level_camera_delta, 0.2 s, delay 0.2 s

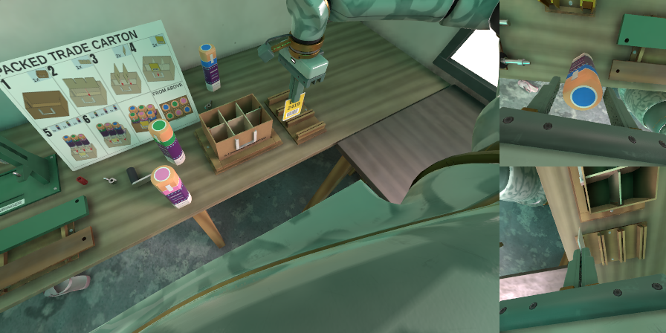R 115 393 422, 2 100 -3, -48 3 88, 1. L -714 437 -51, 0 100 -1, 93 0 36, 68. Base. Camera 585, 0 88 48, 100 0 0

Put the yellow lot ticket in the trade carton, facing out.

R397488463499500499499 L500500500 B500500500
